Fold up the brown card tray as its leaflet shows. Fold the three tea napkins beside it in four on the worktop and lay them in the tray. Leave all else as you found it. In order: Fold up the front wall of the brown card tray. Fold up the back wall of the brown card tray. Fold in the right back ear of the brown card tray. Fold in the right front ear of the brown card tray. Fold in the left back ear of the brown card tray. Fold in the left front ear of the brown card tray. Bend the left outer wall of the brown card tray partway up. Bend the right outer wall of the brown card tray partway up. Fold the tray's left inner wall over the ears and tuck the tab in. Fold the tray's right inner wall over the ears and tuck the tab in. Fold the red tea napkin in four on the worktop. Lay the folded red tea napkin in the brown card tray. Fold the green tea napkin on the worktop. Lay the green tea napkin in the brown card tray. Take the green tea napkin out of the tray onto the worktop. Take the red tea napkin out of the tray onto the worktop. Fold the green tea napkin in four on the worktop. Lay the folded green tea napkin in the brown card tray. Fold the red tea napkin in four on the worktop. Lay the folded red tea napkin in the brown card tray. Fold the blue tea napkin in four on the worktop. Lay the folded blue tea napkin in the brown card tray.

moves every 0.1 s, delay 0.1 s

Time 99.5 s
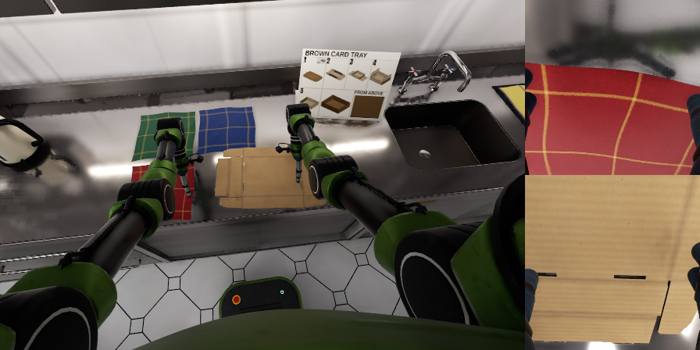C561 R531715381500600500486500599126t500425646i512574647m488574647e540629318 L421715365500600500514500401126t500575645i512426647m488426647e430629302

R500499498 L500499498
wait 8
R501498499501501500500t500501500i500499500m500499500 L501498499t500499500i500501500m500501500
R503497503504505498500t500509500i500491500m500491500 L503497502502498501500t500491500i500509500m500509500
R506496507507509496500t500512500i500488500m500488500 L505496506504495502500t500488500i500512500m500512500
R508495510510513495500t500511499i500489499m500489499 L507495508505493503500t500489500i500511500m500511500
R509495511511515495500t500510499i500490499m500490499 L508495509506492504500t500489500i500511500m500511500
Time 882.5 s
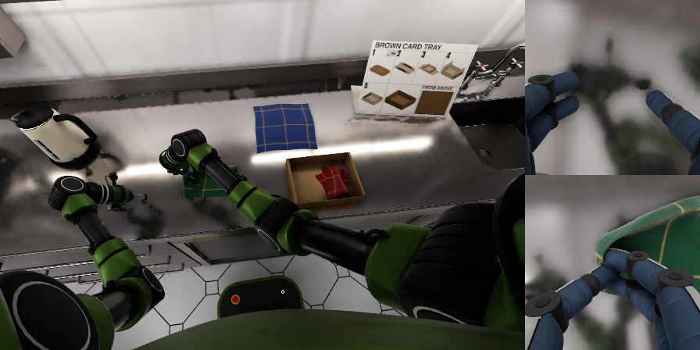C561 R429691359494598517600504508000t500495645i512503647m488501646e513638292 L383704333495598519597500524058t500538646i512463646m488464646e428653255

R487500499497522507500 L501493501
R486501499498522508500 L501493500502499501500
R485502499499521508500 L501493500
R486503499499518508500 L501493500
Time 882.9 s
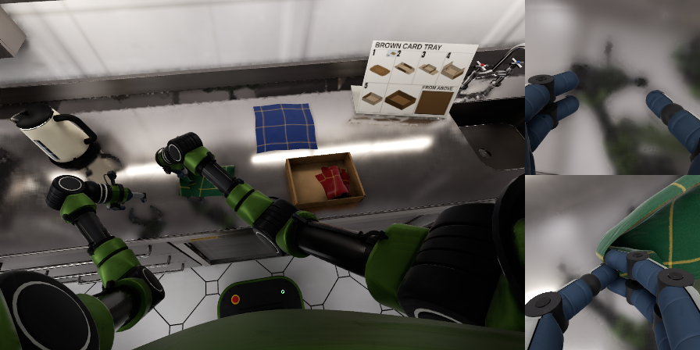C561 R424691359491598515598512485000t500495645i512503647m488501646e512637291 L383702333495598520597500524058t500538646i512463646m488464646e428653255

R487504499500514507500 L501493501501500500500
R488506499500510506500 L501494501501500500500
R489508499501507506500 L501494501
R490511499501506505500 L501494500501499501500
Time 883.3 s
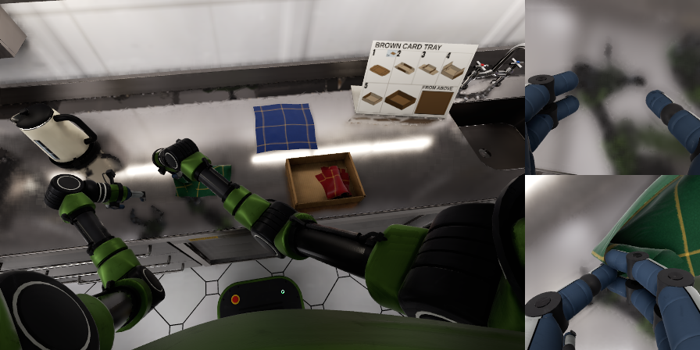C561 R420693359486598516594518470000t500495645i512503647m488501646e511637289 L383700334495598521597500525058t500538646i512463646m488464646e428653255

R491513499501505505500 L501494500
R492514499501504504500 L502495500
R493515499501503504500 L501495500501500500500
R493515499501502504500 L501495500501500500500
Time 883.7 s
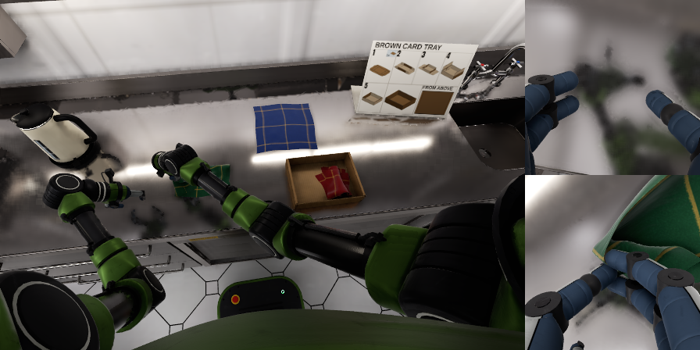C561 R416697359482597518591523466000t500495645i512503647m488501646e510637289 L383698334494597522597500526058t500538646i512463646m488464646e429653255

R494515499 L501495500
R494514499500501503500 L501496500501499500500
R496513499 L501496500
R498510499
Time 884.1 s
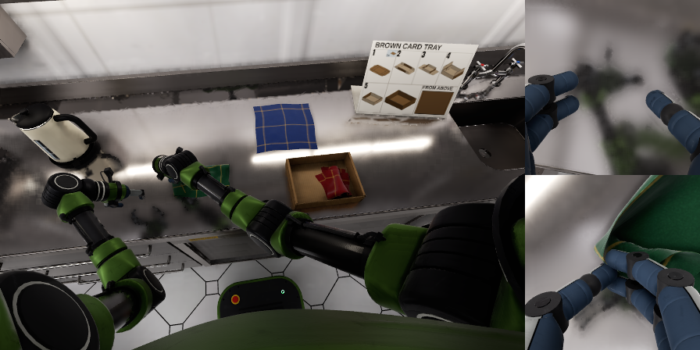C561 R414702359479596519590526465000t500495645i512503647m488501646e509636289 L383697334494597523597500526058t500538646i512463646m488464646e429653255

R499505499501500501500
hold
hold
hold
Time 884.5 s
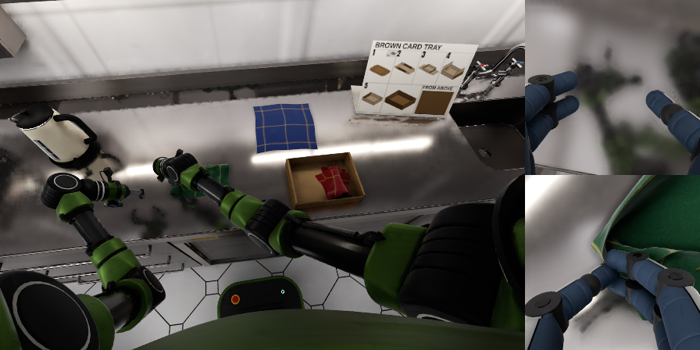C561 R413704359478596519589527465000t500495645i512503647m488501646e508635290 L383697334494597523596500526058t500538646i512463646m488464646e429653255

Rt500528482m500478487
Rt500518488i500486491m500488492
Rt500498497i500505497m500507498
Rt500482500i500515499m500515499
Rt500479502i500519501m500522501
Rt500482503i500517502m500519502
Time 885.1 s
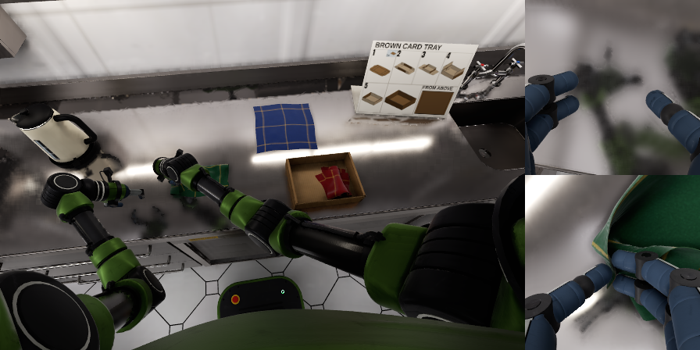C561 R413704359478596520589527465008t500486644i512511645m488510645e508635290 L383697334494597523596500526058t500538646i512463646m488464646e429653255

Rt500493501i500509501m500510501
Rt500499500i500503500
hold
Rm500499500
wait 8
R501494500500500499500t500492500i500509500m500509500 L501497501
R501489502t500483500i500517500m500518500 L501495503
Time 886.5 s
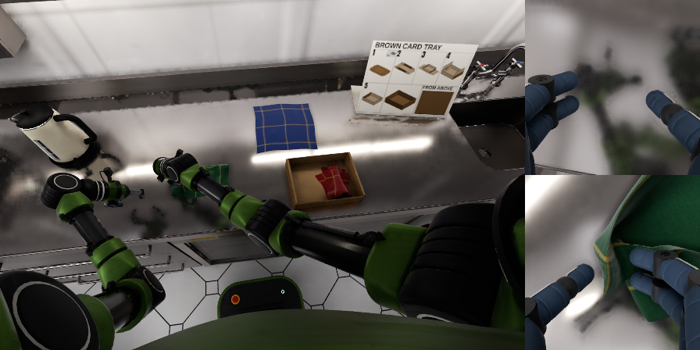C561 R413704359478596520589527465031t500475645i512523647m488523646e508635290 L383697334494597523596500526058t500538646i512463646m488464646e429653255

R501484502500500498500t500482500i500518500m500519500 L502494505
R501482502500500498500 L502494506500501500500
R501481502500499497500m500506500 L503493506
R501481501500498497500 L504492507
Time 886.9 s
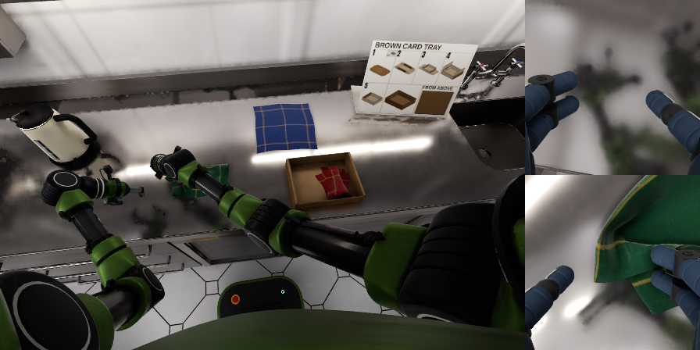C561 R413700360480596519590525465068t500457645i512541647m488542647e507635290 L383696336494597523597500526058t500538646i512463646m488464646e428653256

R500481501500497497500 L505492507500501500500
R502482500499496496500 L506492508
R506482499499494496500 L507492509499502500500
R513483498498492495500 L509492510
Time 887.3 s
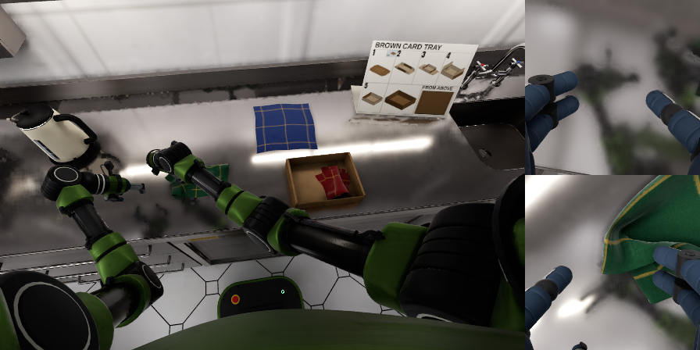C561 R413694360483597518592522468070t500456645i512542647m488543647e507634291 L384693339494597523597500525058t500538646i512463646m488464646e427652257

R526484496497488495500 L511492510498502500500
R540485495496485494500 L513493511
R554486494496482494500 L513493511498502500500
R562487494497481493500 L515494512498502500500
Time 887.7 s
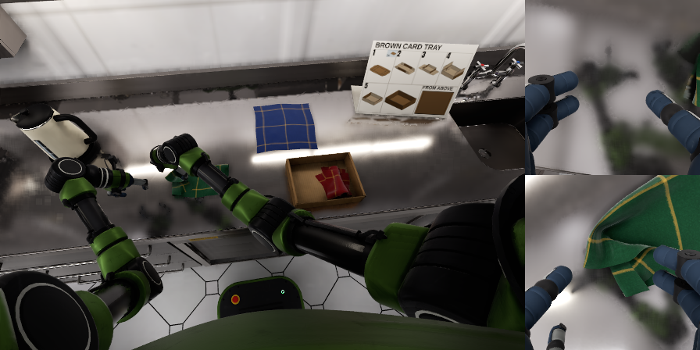C561 R421690360487598514596516479070t500456645i512542647m488543647e510636291 L387691342495598521597500523058t500538646i512463646m488464646e427651260

R564490495497482494500 L516496512498502500500
R563493496498485494500 L517497512498502500500
R559497497499488495500 L520499511498502499500
R557499498499491495500 L522499511498502499500
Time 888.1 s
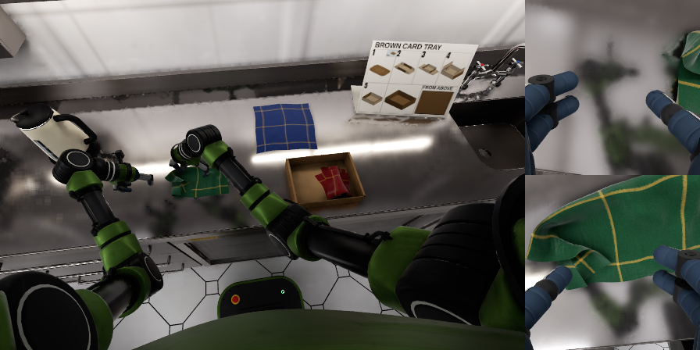C561 R440687358491599509600509497070t500456645i512542647m488543647e520642289 L391690346495598519598501521058t500538646i512463646m488464646e427651262

R554500499500492495500 L526499512497502499500
R553500500500493496500 L528499512497502499500
R550501500500494496500 L530499511497502500500
R547501500500495497500 L531499510497502500500
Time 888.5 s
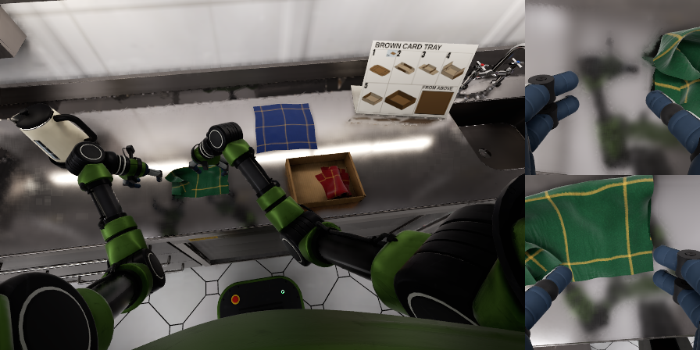C561 R457687358495599509600505505070t500456645i512542647m488543647e528646286 L399690350497599516598500519058t500538646i512463646m488464646e428650265

R544502500500497497500 L530499510497502500500
R541502501500497498500 L529499509497502499500
R538503501500498498500 L528499509497502499500
R535503501500498498500 L527499508497502499500
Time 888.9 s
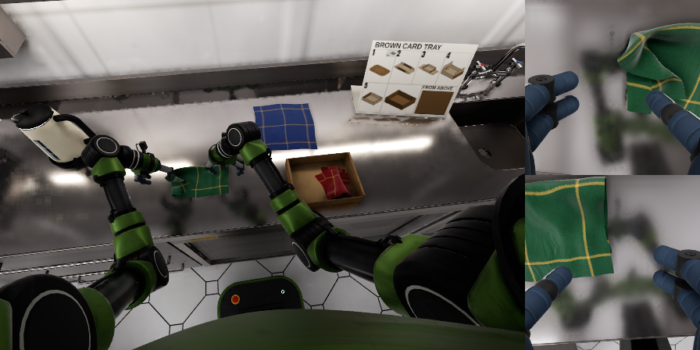C561 R470688358497600509600502509070t500456645i512542647m488543647e534649284 L408690353497599512599501517058t500538646i512463646m488464646e430650266

R534504501 L526499507
R531503501 L524499506498502499500
R523502501 L517499504
R513501500 L511499502
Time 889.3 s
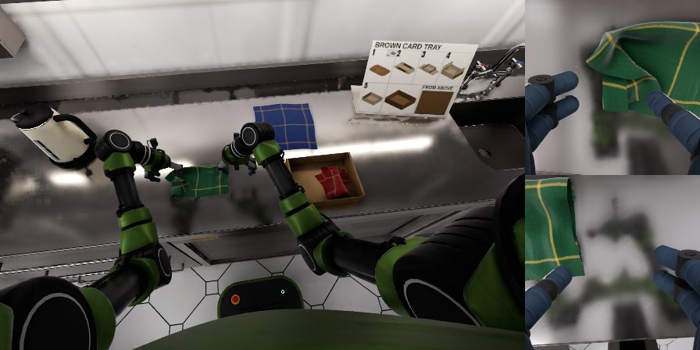C561 R480689359498600509599501511070t500456645i512542647m488543647e539650281 L415690355498600510599500515058t500538646i512463646m488464646e432650268

hold
hold
hold
R494500499499500499500t500504500i500496500m500496500 L500499499499497501500t500504500i500496500m500495500
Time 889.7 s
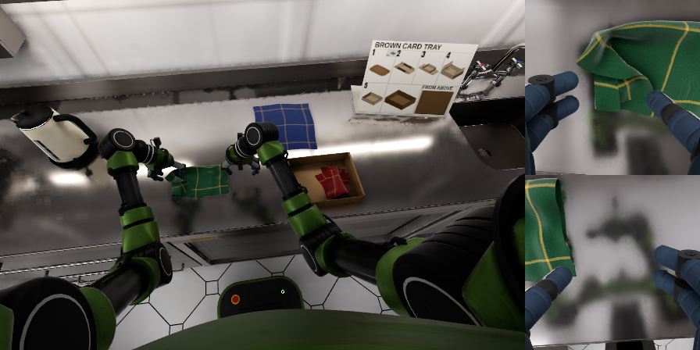C561 R482689359499600509599501511070t500456645i512542647m488543647e540651281 L417690356499600509599500514058t500538646i512463646m488464646e432650269

R488500498498499499500t500512500i500488500m500488500 L500499500498494502500t500512500i500487500m500487500
R481500498t500512500i500488500m500488500 L500500501497491503500t500520500i500480500m500480500
R478501498497498500500t500512500i500488500m500488500 L501500501496489503500m500483500
R476502498497499500500t500512500i500488500m500488500 L500501501496488503500m500490500
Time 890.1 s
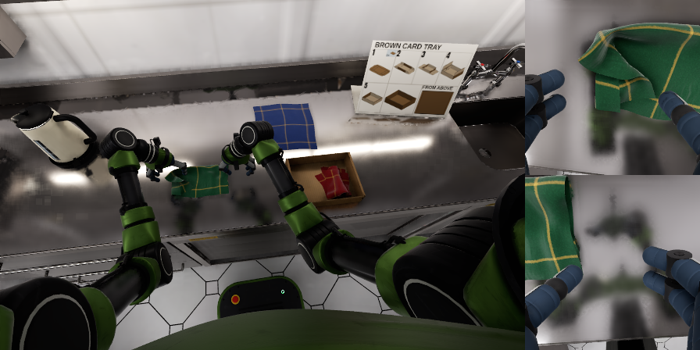C561 R478689359500600507599500511049t500467646i512532647m488532647e538650282 L417691356496600507598502520088t500553646i512448647m488448647e432650269

R475503497497498500500t500512500i500488500m500488500 L500502501495487503500i500496500
R474505497497499500500i500492500 L500504501495487503500
R474507497497498500500t500508497i500494498m500494498 L500506501495487503500
R476509497497499500500t500503500i500497500m500497500 L501507501496488503500
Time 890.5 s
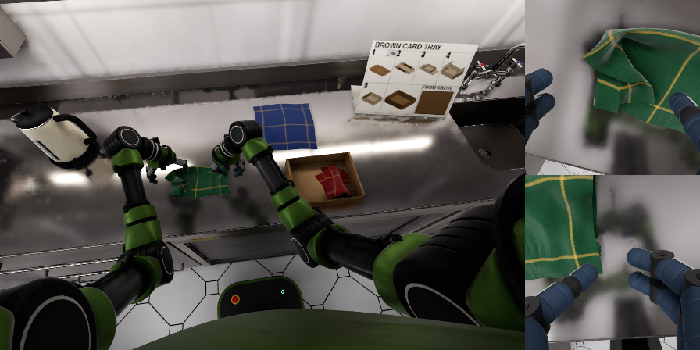C561 R470691358500600503599500513024t500479645i512520647m488520647e534648285 L417692357493600501594507533099t500559646i512442647m488442647e433649270

R478510497497499499500t500507498i500494499m500494499 L501508500496490502500
R482511497t500516494i500487496m500487496 L501509500497492501500
R486512497t500501500i500499500m500498500 L500510499498495501500
R490514498t500507498i500493498m500493498 L500511499
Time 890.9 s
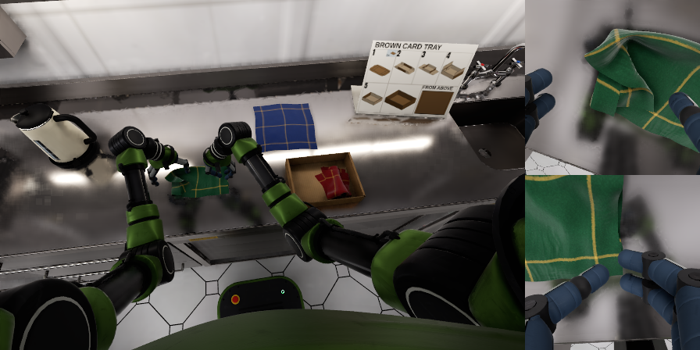C561 R463694358501600500599499514003t500491641i512511644m488511644e530646288 L417694357491599496590510543099t500559646i512442647m488442647e434649270

R493516498t500491504i500505502m500505502 L501512499
R495517498t500493503m500505502 L501514499
R497518499 L501516499
R498518499500500500500i500503501 L501516499
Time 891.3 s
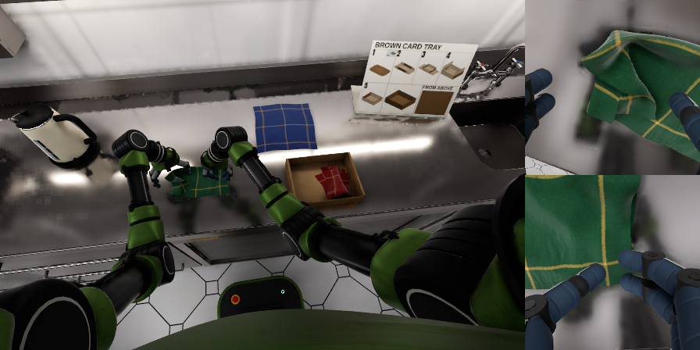C561 R461699357501600500599499514013t500484645i512514646m488514646e528645289 L417699357490599495589511544099t500559646i512442647m488442647e434649270

R499517499 L501515499
R499516499 L501514499
R500514499 L501513499
R501510499
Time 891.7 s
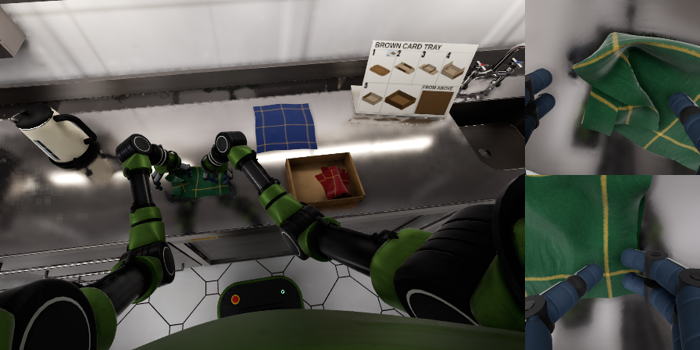C561 R460705357501600500599499514016t500483645i512516646m488516647e528645289 L417704357490599495589511544099t500559646i512442647m488442647e434650270

hold
L501501499
R501500499
hold
hold
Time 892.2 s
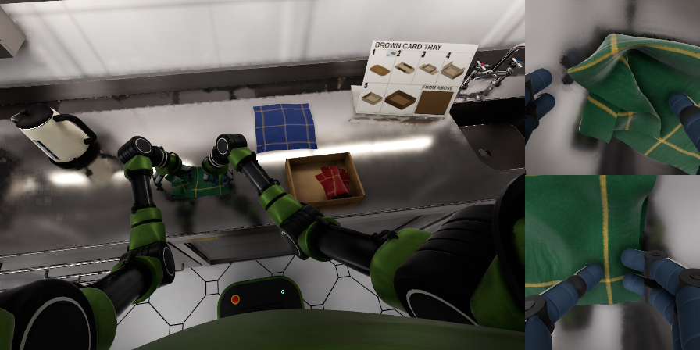C561 R460707357501600500599499514016t500483645i512516646m488516647e528645289 L417706357490599495589511544099t500559646i512442647m488442647e434650270

hold
R501501499
R501502499
R501503499
R501503499
R501503499
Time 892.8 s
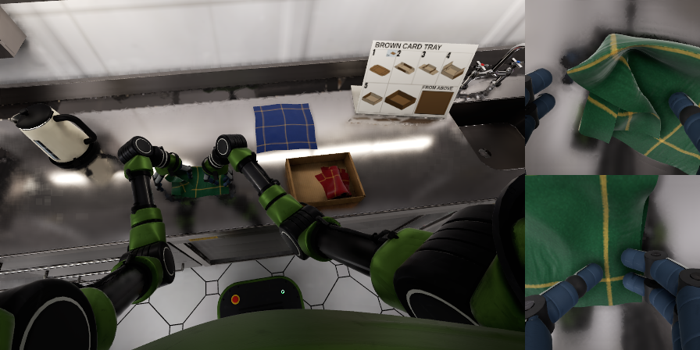C561 R460708357501600500599499514016t500483645i512516646m488516647e528645290 L417706357490599495589511544099t500559646i512442647m488442647e434650270

R501504499
R501503499
hold
hold
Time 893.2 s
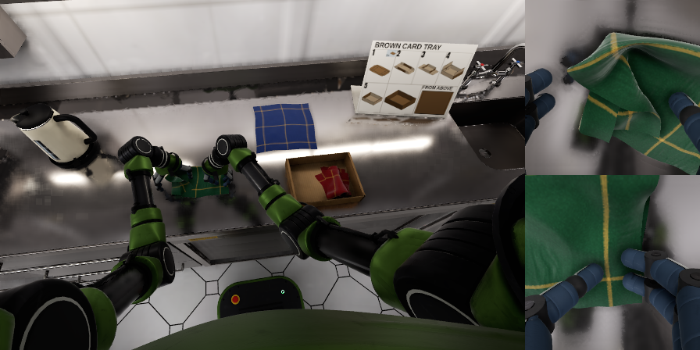C561 R460708358501600500599499514015t500483645i512516646m488516646e528645290 L416706357490599495589511544099t500559646i512442647m488442647e434650270

L499500499
L499501498
Ri500500501 L497501497
R501502499t500499501m500501501 L497501496
L495501495
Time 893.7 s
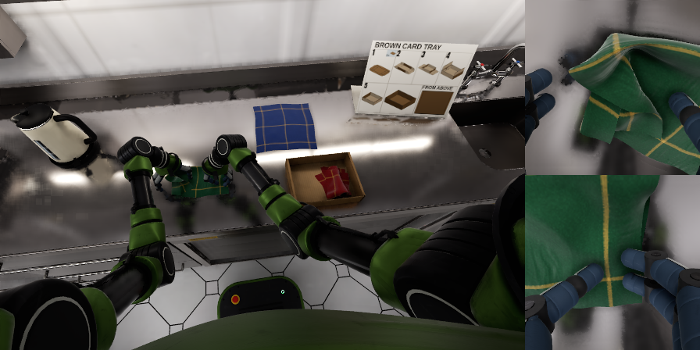C561 R460708358501600500599499514015t500483645i512516646m488516646e527645290 L416706357490599495589511544099t500559646i512442647m488442647e434650270

L495500494
L493500492
R502502499t500498500 L491500489
L488500487
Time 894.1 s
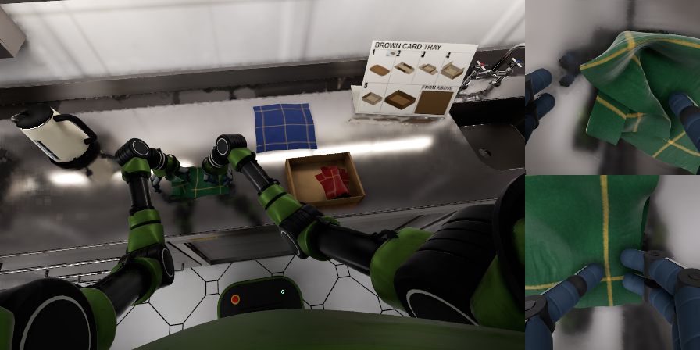C561 R460708358501600500599499514015t500484646i512516647m488516647e527645290 L414706355490599495589511544100t500559646i512442647m488442647e433650269

Ri500501500 L486500485
L485499484
L484499483
Rt500499501m500502501 L484499482
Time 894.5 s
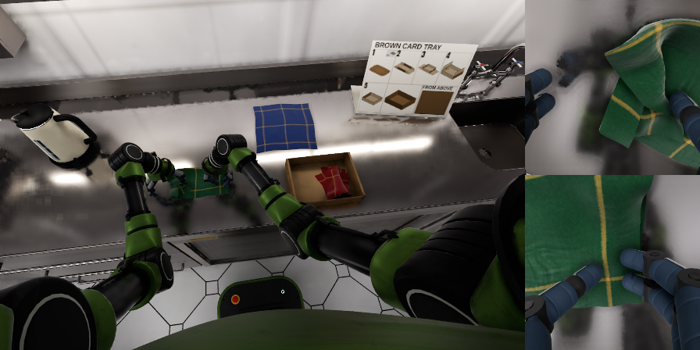C561 R460708358501600500599499514016t500482645i512515647m488515646e528645290 L410706351490599495589511544100t500559646i512442647m488442647e433651266

L484499482
L484499483
L484499484
Rt500499500 L483499485
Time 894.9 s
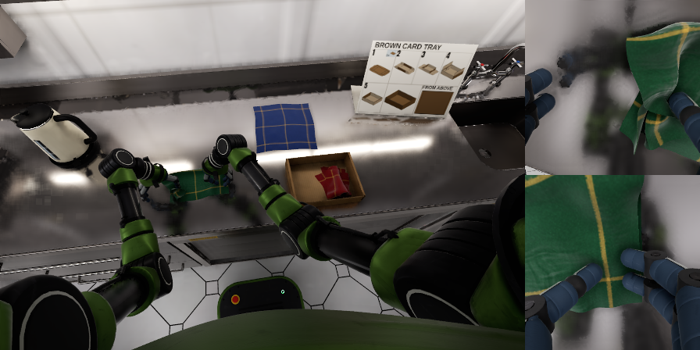C561 R460708358501600500599499514016t500483646i512516647m488516647e528645290 L405706346491599495589511544100t500559646i512442647m488442647e432652263

Ri500501500 L483500486
L483500488
Rm500502501 L483500489
L483499490
